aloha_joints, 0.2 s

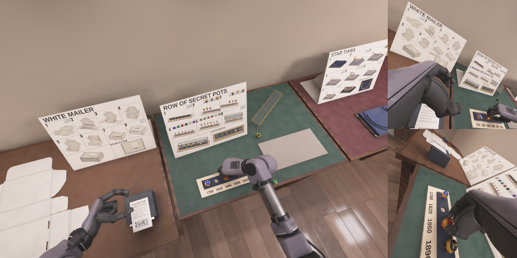R joints -7 11 103 45 -76 -60, 390 -232 45, 2 3 -100, 49 87 3, 13, tips 15 32 125, 22 61 126, 5 59 125, -12 43 56, -28 40 51. L joints -26 23 134 52 -51 51, 369 172 236, 9 -90 -43, -95 -20 22, 48, tips 15 -16 124, 23 -78 125, 5 -79 125, -11 -40 66, -27 -37 59. Torso joints 581. Base. Head -17 60. Camera 223 -20 877, 47 -15 -87, -30 -96 0
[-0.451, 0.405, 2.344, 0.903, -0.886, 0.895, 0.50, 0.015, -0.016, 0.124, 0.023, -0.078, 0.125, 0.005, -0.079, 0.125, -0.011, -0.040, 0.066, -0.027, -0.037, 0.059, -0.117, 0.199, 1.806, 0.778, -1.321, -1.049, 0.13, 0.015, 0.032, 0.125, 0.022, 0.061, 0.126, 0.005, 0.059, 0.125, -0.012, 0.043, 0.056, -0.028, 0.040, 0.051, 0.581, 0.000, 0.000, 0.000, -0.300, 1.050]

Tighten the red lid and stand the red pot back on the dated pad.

[-0.451, 0.405, 2.344, 0.903, -0.887, 0.894, 0.50, 0.015, -0.016, 0.124, 0.024, -0.078, 0.125, 0.005, -0.079, 0.125, -0.011, -0.040, 0.066, -0.027, -0.037, 0.059, -0.116, 0.199, 1.799, 0.778, -1.316, -1.054, 0.00, 0.016, 0.039, 0.123, 0.022, 0.055, 0.124, 0.005, 0.057, 0.125, -0.012, 0.042, 0.057, -0.028, 0.039, 0.052, 0.581, 0.000, 0.000, 0.000, -0.300, 1.051]
